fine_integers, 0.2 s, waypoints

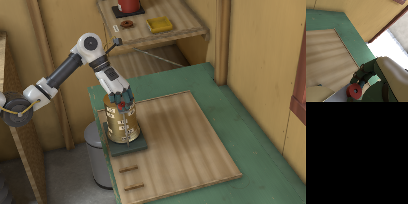R 509 -414 1026, 1 0 -100, 4 -100 0, 22, tips 16 28 124, 24 65 125, 6 65 125, -10 42 57, -22 41 52. Base. Camera -98 -1299 1820, 51 61 -60, 73 -68 -7
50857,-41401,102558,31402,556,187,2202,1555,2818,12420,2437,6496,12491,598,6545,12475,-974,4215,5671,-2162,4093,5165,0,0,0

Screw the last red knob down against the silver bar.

50852,-41346,102640,31311,-2432,29,2391,1555,2602,12422,2438,6699,12489,598,6734,12477,-984,4195,5703,-2107,4054,5205,7,-2,3
